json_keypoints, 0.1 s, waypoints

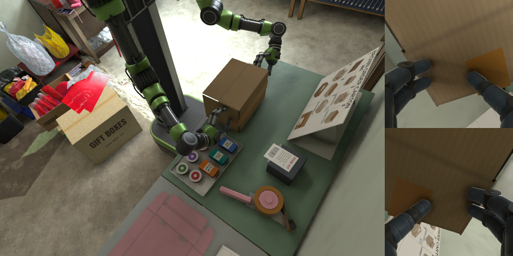R 505 -166 141, 2 100 1, -48 0 88, 44, tips 0 -32 146, 12 30 146, -12 30 146. L 515 140 142, -3 -100 2, 48 -3 -88, 44, tips 0 31 146, 12 -30 147, -12 -30 146. Base. Camera 849 -660 1007, -42 35 -84, 80 57 -16
{"right": {"points": [502.9, -286.3, 139.0, 520.9, -166.2, 112.4, 489.9, -166.4, 168.9], "thumb": [0.0, -31.5, 145.5], "index": [11.5, 30.1, 146.1], "middle": [-11.5, 29.9, 146.4]}, "left": {"points": [518.7, 259.4, 139.9, 530.0, 138.6, 113.6, 499.2, 140.5, 169.8], "thumb": [0.0, 31.2, 145.7], "index": [11.5, -30.3, 146.9], "middle": [-11.5, -29.5, 146.2]}, "base": [0.0, 0.0, 0.000]}

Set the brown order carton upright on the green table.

{"right": {"points": [504.0, -278.4, 139.2, 521.7, -158.3, 112.4, 490.8, -158.5, 169.3], "thumb": [0.0, -32.2, 145.4], "index": [11.5, 30.0, 146.6], "middle": [-11.5, 30.5, 146.3]}, "left": {"points": [518.6, 251.5, 140.3, 529.8, 130.6, 113.6, 498.9, 132.5, 170.4], "thumb": [0.0, 32.0, 145.6], "index": [11.5, -29.9, 146.7], "middle": [-11.5, -29.8, 146.3]}, "base": [-0.2, 0.2, -0.001]}
